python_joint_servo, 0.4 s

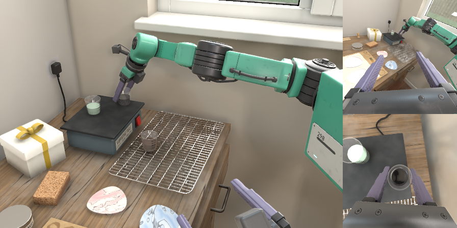R joints 101 24 107 62 91 54 -44, 484 -672 117, 33 -34 -88, -73 -69 0, 50. L joints 38 43 -10 90 -59 86 -34, 449 115 327, 7 -97 -21, -91 -15 38, 80. Torso joints 686. Camera 594 457 687, -22 -84 -50, -97 25 0
right.servo_j([1.757, 0.416, 1.871, 1.075, 1.581, 0.943, -0.761])
right.gripper.move(0.050)
left.servo_j([0.663, 0.752, -0.166, 1.569, -1.030, 1.503, -0.599])
left.gripper.move(0.080)
torso.move(0.686)

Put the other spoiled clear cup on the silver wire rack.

right.servo_j([1.791, 0.399, 1.846, 1.103, 1.572, 0.963, -0.767])
right.gripper.move(0.045)
left.servo_j([0.661, 0.753, -0.165, 1.570, -1.030, 1.504, -0.599])
